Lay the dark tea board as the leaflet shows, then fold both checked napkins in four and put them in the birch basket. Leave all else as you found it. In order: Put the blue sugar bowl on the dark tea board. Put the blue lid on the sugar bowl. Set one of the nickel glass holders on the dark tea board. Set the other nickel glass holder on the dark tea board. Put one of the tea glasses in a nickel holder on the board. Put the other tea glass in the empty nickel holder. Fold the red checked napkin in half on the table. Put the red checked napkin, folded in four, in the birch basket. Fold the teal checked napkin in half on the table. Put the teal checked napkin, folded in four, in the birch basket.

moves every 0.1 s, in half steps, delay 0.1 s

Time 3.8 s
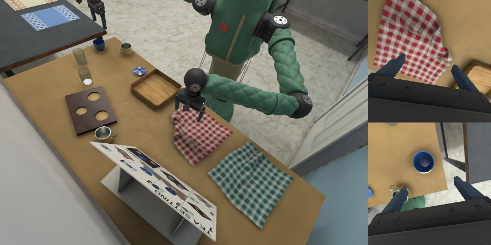C554 R384672549498600495431502572110e440608666 L523679388500600500414500552110e647651392

R496516507e485546493
R497514505500500500500e485548493
R498514502500500498500e484550490
R498514500e483546486
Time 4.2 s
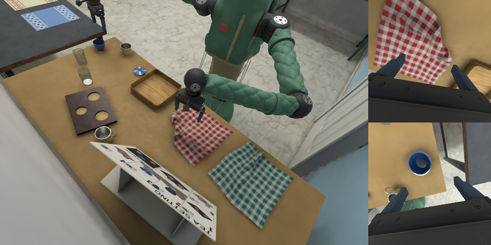C554 R383677550499600496431503573110e439615667 L523679388500600500414500552110e647651392

R497514497500498498500e483540484
R497512495e483540484
R499510494e483540484
R499508494500498500500e484536482
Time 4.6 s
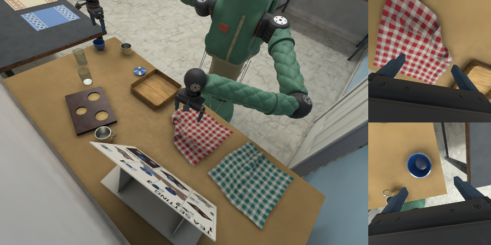C554 R382681550501600496431504572110e438622666 L523679388500600500414500552110e647651392

R500510492e484530480
R500510492502498500500e482530478
R500506490502498500500e482528478
R501504488500498500500e482526478
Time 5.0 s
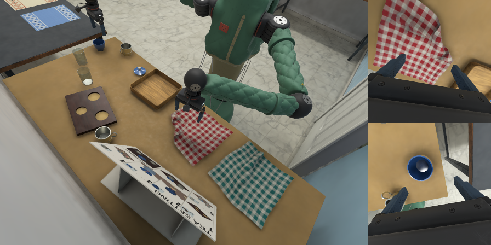C554 R381684548501600496430504571110e436627664 L523679388500600500414500552110e647651392

R501504488500496500500e483522476
R500502490e483520476
R500502490502498500500
R500500490502498500500
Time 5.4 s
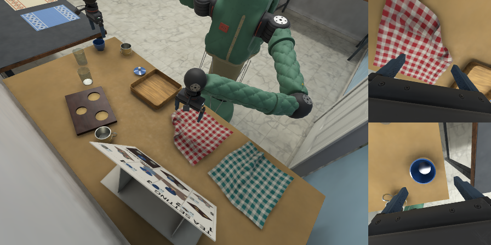C554 R381685545502600497428503569110e434631662 L523679388500600500414500552110e647651392

R501500488502498500500
R501500488
R500498490500498502500
R500496492500496502500
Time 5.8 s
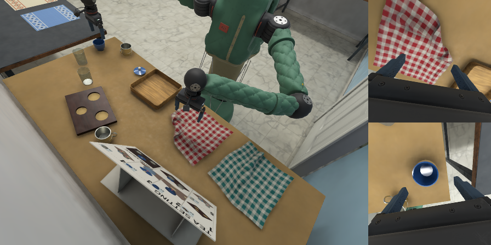C554 R380686542502600498427502569110e432632659 L523679388500600500414500552110e647651392

R502496490502496500500
R502498490502498500500
R502498492
R501496494
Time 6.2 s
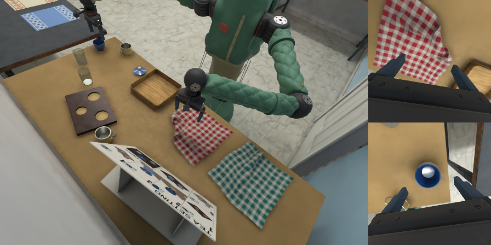C554 R380686540501600499426502567110e431633657 L523679388500600500414500552110e647651392

R501496494502498502500
R501496494
hold
R503494497
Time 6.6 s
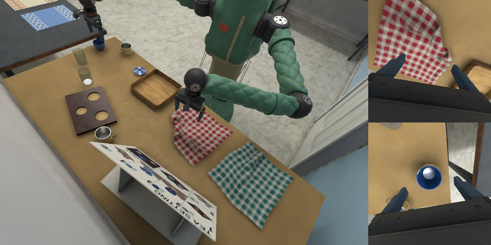C554 R380686539500600500425500566110e430634655 L523679388500600500414500552110e647651392

hold
R502496498500498500500
hold
hold
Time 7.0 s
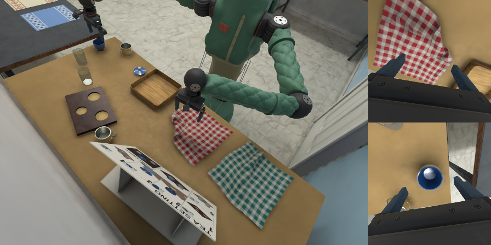C554 R380686538500600500425500566110e430634655 L523679388500600500414500552110e647651392

R502496500
hold
R502494500
R504492501
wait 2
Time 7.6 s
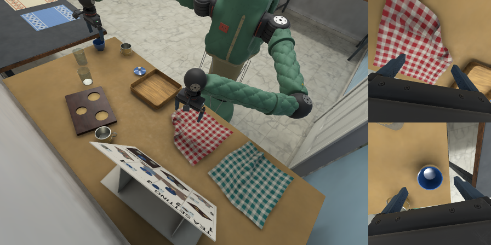C554 R380686538500600500424500566110e430634655 L523679388500600500414500552110e647651392

R504498501500500500482
R504512501
R502530500
R502548502
R502558502
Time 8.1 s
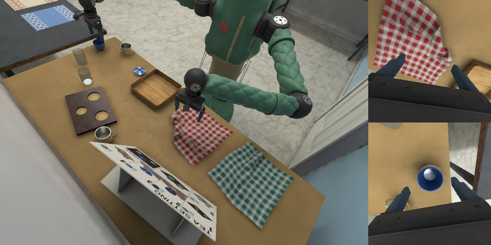C554 R380689538500600500424500566092e430634655 L523679388500600500414500552110e647651392

R502552502502502502500
R504538501
R504518501
hold
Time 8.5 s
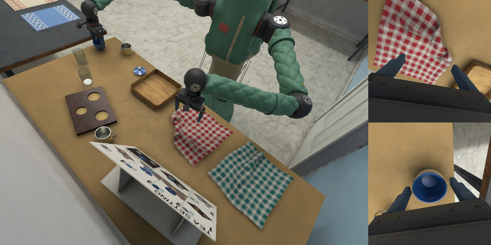C554 R380702538500600501425499566092e430635654 L523679388500600500414500552110e647651392

hold
hold
R502496500500500500470
hold
hold
